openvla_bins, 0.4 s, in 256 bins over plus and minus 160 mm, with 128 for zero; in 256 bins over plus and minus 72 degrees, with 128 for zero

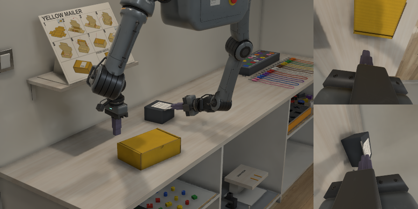R 87 10 2482, -81 5 58, -21 -95 -21, 0. L -162 111 2018, 1 94 35, 65 27 -72, 0. Base. Camera 969, -1 -94 -35

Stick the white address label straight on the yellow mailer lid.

128 110 121 128 128 128 0 128 128 128 128 128 128 0 128 128 128
